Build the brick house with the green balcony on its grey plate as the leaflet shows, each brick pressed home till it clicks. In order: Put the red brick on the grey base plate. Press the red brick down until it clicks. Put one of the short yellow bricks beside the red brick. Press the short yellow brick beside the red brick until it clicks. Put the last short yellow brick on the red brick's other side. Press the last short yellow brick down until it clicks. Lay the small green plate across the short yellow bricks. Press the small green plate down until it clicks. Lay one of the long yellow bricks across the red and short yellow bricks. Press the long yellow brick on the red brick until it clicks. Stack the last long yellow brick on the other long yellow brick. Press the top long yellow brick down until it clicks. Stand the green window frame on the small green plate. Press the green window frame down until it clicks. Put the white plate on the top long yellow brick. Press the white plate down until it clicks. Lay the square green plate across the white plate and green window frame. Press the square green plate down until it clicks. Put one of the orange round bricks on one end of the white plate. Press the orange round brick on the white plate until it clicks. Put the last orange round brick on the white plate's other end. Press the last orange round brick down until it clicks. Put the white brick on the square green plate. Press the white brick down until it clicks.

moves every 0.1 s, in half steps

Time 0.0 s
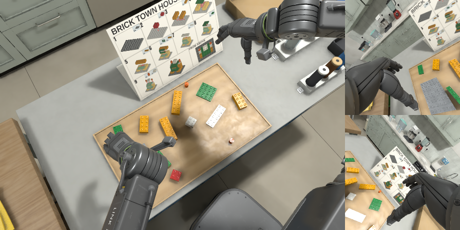C568 R538635352500600500427500568081t513490603i518589604m503590605r489590602l476588586e630591324 L468660290500600500573500432081t513510603i518411604m503410605r489410602l476412586e472610199

R501498498 L501498498
Rm500499500
Ri498500500m500484499r500491501l500498501
Ri496500500m500463488r500464495l502480506
Ri496500500m501452468r502446473l505455497
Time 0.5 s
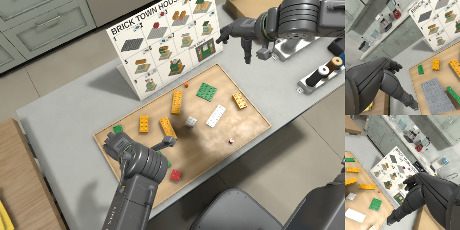C568 R538635352500600500427500568074t513490603i515589604m503563600r489567602l477577590e630591324 L468660291500600500573500432081t513510603i518411604m503410605r489410602l476412586e472610199

Ri497500500m502463463r502455456l506448474
Rm502483472l504465460
Rr501496480
Rm500498494l500499487
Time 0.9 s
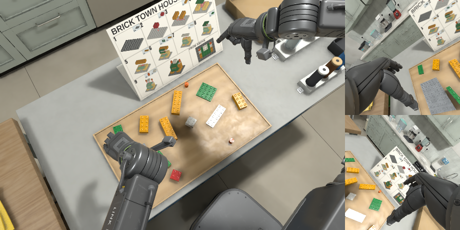C568 R538635352500600500427500568061t513489603i513589604m505537566r492533560l482532553e630591324 L468660291500600500573500432081t513510603i518411604m503410605r489410602l476412586e472610199

Rm500500496r500500498l501500498
Rr500501496l500501497 Lt506497501i500497499m500499500
Rr500501497l500501497 Lt531478501i501492497m500492499r500497499
Lt549452489i503479488m500478494r499490496l498496498
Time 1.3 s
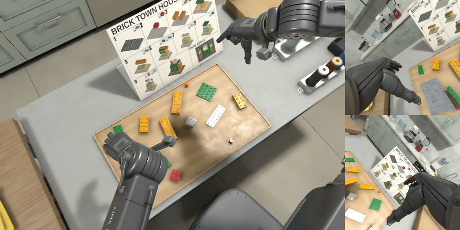C568 R538635352500600500427500568061t513489603i513589604m505537563r492534556l482533550e630591324 L468660291500600500573500432081t530501605i518407603m503406605r489408602l476412586e472610199

Rr500500499 Lt544430472i504473481m500472489r497477487l494491493
Lt511424460i504477481m500474486r496474483l492488490
Lt490445468i502486486m500481486r497483488l492489489
Lt483470482i501497497m500492493r498492493
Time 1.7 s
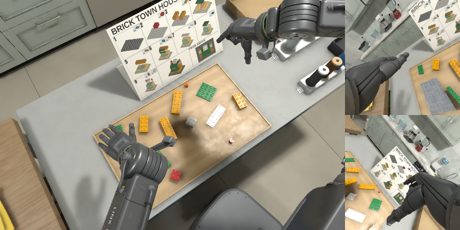C568 R538635352500600500427500568061t513489603i513589604m505537563r492534556l482533550e630591324 L468660291500600500573500432030t557421567i522382585m503375589r486383586l469401577e472610199

Li499501501m500499499r499496497
Lt495504504i494521516m500522513r500507506l499500499
Lt492517510i492549523m500565511r502541517l502518510
Lt484530510i494568518m501581486r505577500l509552506
